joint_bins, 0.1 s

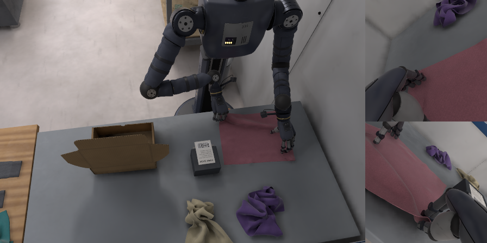R joints 32 35 -98 130 -20 -90 88, 311 -53 24, 16 3 -99, 97 16 17, 0, tips 17 42 124, 22 52 126, 7 47 125, -13 47 122, -27 49 109. L joints 1 15 -18 114 -6 -76 34, 480 197 19, 3 0 -100, -98 -19 -3, 96, tips 15 10 124, 21 -104 125, 4 -104 126, -13 -104 121, -28 -99 105. Torso joints 799. Base. Camera 956 -385 1196, -48 10 -87, 15 99 3

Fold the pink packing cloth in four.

128 128 128 128 128 128 128 0 128 128 128 128 128 128 128 128 128 128 128 128 128 128 128 127 130 130 128 131 129 127 255 128 128 128 128 128 128 128 128 128 128 128 128 128 128 128 128 128 128 128
